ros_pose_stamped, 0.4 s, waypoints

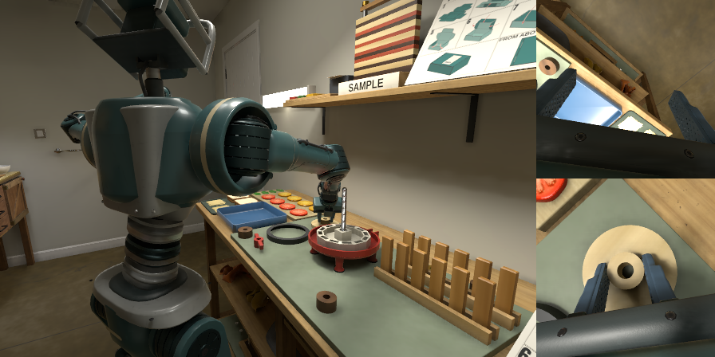R 706 -105 51, 49 30 -82, 52 -86 0, 39. L 302 359 353, 0 0 -100, 0 100 0, 110. Base. Camera -351 -561 461, 80 56 -20, 57 -82 -2
right_pose: {position: {x: 0.7056, y: -0.1054, z: 0.0508}, orientation: {x: -0.919, y: -0.255, z: -0.290, w: 0.081}}
right_gripper: {position: 0.0394}
left_pose: {position: {x: 0.3020, y: 0.3586, z: 0.3533}, orientation: {x: -0.001, y: 1.000, z: -0.001, w: 0.000}}
left_gripper: {position: 0.1100}
base: {forward: 0.0000, left: 0.0000, turn_left: 0.000}

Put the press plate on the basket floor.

right_pose: {position: {x: 0.7055, y: -0.1054, z: 0.0608}, orientation: {x: -0.919, y: -0.255, z: -0.290, w: 0.081}}
right_gripper: {position: 0.0006}
left_pose: {position: {x: 0.3018, y: 0.3587, z: 0.3533}, orientation: {x: -0.001, y: 1.000, z: -0.001, w: 0.000}}
base: {forward: 0.0000, left: 0.0001, turn_left: 0.000}
